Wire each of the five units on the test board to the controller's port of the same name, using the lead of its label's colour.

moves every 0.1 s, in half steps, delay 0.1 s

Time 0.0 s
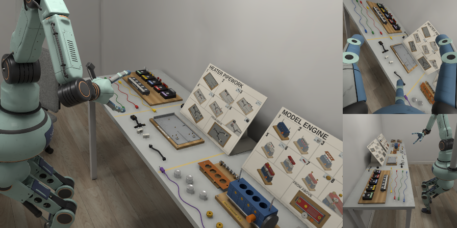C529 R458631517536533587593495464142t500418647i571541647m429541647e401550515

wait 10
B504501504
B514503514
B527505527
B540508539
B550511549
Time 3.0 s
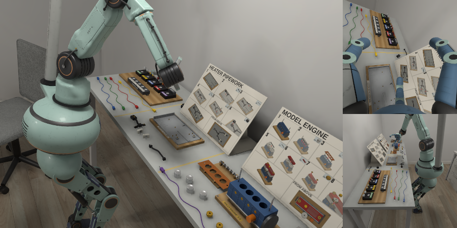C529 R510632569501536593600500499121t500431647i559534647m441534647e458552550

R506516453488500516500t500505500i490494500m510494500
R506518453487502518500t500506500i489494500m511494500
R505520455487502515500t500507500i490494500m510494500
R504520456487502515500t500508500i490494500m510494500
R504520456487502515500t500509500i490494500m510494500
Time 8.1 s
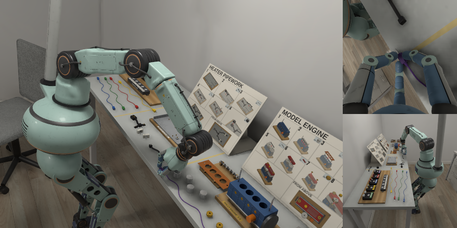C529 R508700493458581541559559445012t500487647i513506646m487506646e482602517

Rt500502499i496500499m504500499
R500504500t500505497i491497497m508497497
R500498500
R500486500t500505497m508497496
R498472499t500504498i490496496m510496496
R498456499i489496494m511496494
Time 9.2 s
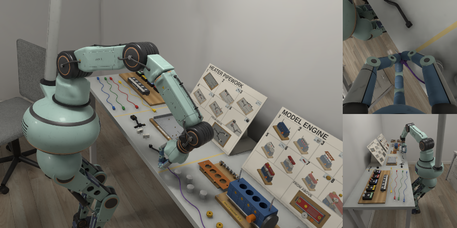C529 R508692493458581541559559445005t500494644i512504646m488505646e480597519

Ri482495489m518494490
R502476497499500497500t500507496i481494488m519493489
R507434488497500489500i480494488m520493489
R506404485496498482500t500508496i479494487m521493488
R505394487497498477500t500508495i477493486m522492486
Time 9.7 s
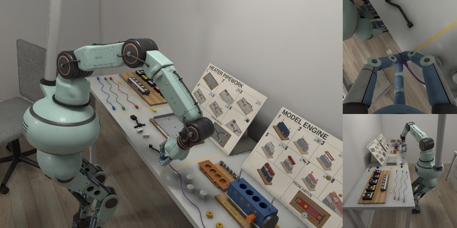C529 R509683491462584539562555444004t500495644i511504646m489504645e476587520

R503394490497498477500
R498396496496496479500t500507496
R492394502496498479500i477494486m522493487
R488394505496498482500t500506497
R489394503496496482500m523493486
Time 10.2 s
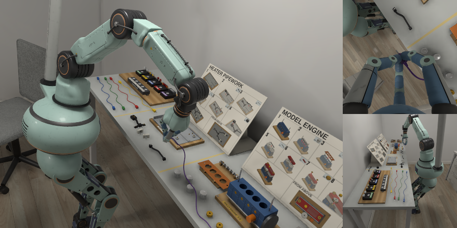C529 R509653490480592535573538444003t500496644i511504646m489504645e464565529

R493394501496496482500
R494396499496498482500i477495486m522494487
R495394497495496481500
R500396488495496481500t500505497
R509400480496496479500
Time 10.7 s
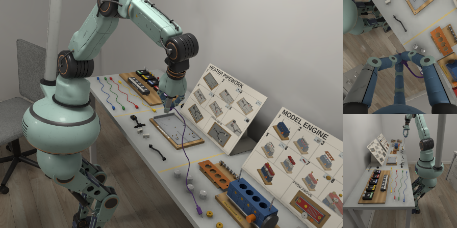C529 R508624490496595530581521445003t500496644i511505646m489505645e453553536

R519404474494496478500t500504498
R526404478493496480500i476495486
R532412500495496481500
R544424532495496481500
R552442559493496480500t500504498m523494486
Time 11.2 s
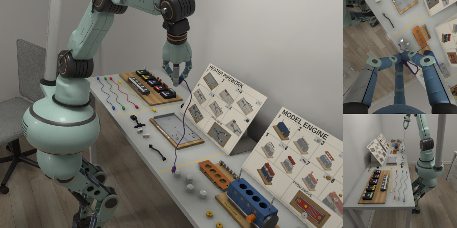C529 R515598486513596524585502448003t500496644i511505646m489505645e450551537

R551464580492496482500
R548482589494494483500t500503498i476495485
R545494595494494483500
R544500594494496483500t500503499i475496485m523495486
R542506597493496484500
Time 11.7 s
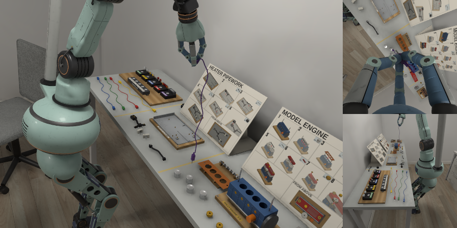C529 R529591509528594519586484452003t500495644i511505646m489505645e444544555

R539510598493496484500t500502499
R537510597493496484500
R532510598493496484500m524495486
R526510600493494487500
R520510603493494487500t500501500
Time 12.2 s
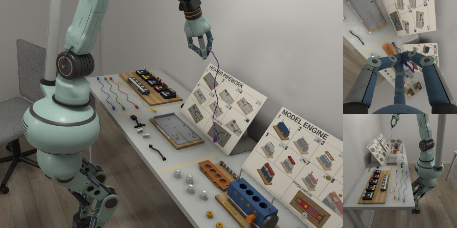C529 R539593534540591514585469457003t500495644i511505646m489505645e437540567

R515512603493496487500
R507510605493496487500
R499510603493496489500m524495485
R490510602493496489500
R481508602493494489500i475495484
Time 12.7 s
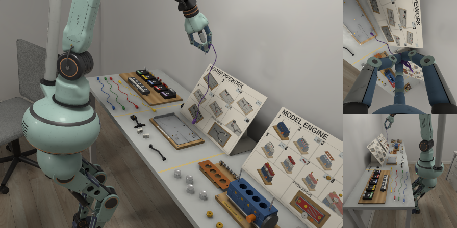C529 R542596565550586508582456464003t500495644i511505646m489505645e424537576

R471508601493494489500
R463510598492496491500m525495485
R457508595492496491500
R452508592493494492500
R450508589493494492500
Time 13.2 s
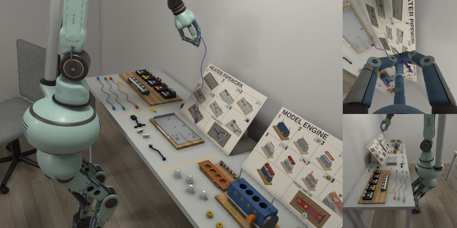C529 R535598591558581504579445471003t500495644i511505646m489505645e413536575

R445508589492496493500
R445506586492496493500
R448506581494496494500
R453506570496496495500
R461506561495496497500
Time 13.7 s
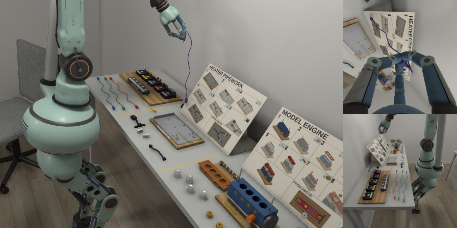C529 R519600617564577501575438479003t500495644i511505646m489505645e408535568

R467504550495498497500
R473502544497498498500
R481502530498498499500
hold
hold
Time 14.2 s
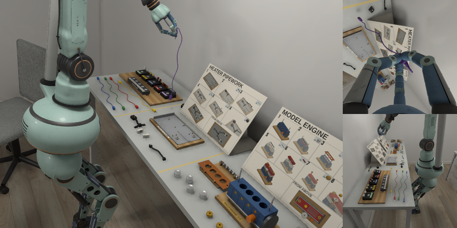C529 R511601628566575499574435483003t500495644i511505646m489505645e411535567

R500500500
hold
hold
hold
hold
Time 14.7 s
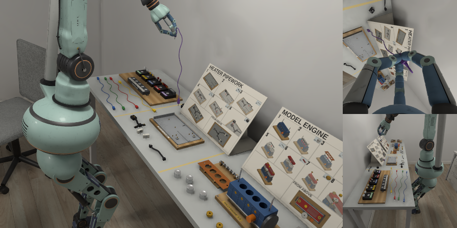C529 R511601628566575499574435483003t500495644i511505646m489505645e411535567

hold
hold
hold
hold
hold
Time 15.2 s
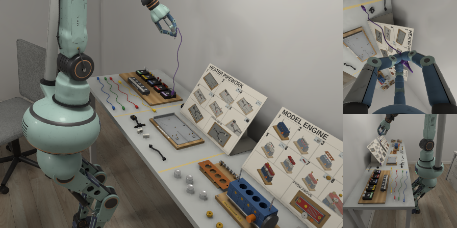C529 R511601628566575499574435483003t500495644i511505646m489505645e411535567

hold
hold
hold
hold
hold
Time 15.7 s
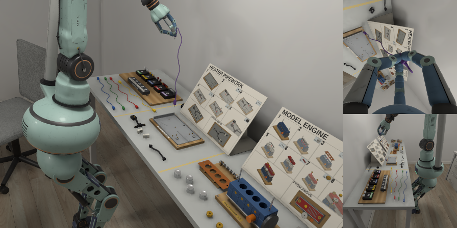C529 R511601628566575499574435483003t500495644i511505646m489505645e411535567

hold
hold
hold
hold
hold
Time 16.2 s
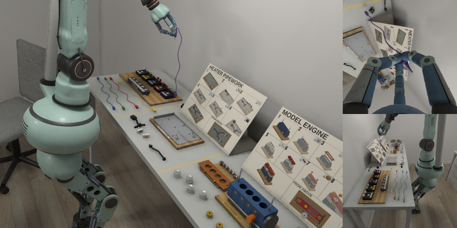C529 R511601628566575499574435483003t500495644i511505646m489505645e411535567

hold
hold
hold
hold
hold
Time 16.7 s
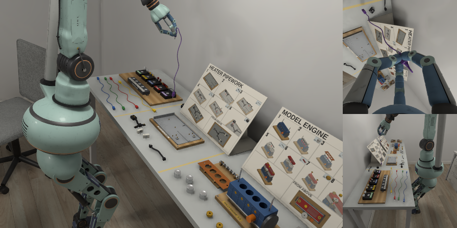C529 R511601628566575499574435483003t500495644i511505646m489505645e411535567

hold
hold
hold
hold
hold
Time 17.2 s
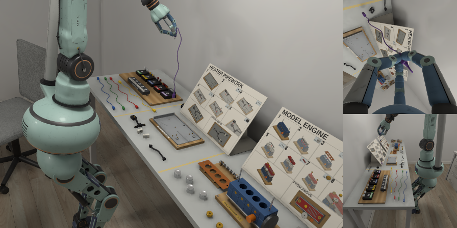C529 R511601628566575499574435483003t500495644i511505646m489505645e411535567

hold
hold
hold
hold
hold
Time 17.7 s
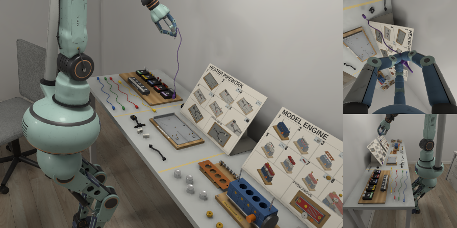C529 R511601628566575499574435483003t500495644i511505646m489505645e411535567

hold
hold
hold
hold
hold
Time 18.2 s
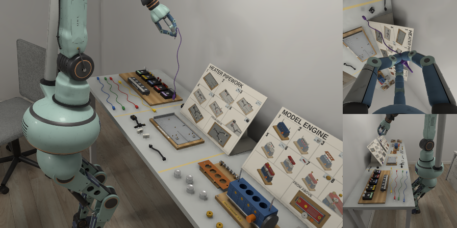C529 R511601628566575499574435483003t500495644i511505646m489505645e411535567

hold
hold
hold
hold
hold
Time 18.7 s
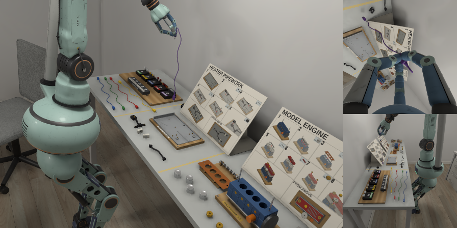C529 R511601628566575499574435483003t500495644i511505646m489505645e411535567

hold
hold
hold
hold
hold
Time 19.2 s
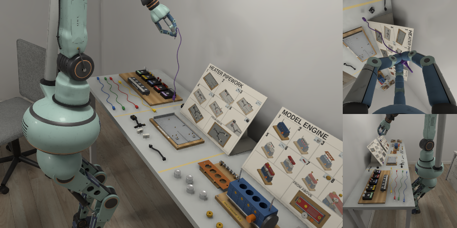C529 R511601628566575499574435483003t500495644i511505646m489505645e411535567

hold
hold
hold
hold
R497520494
R492540486498500499500
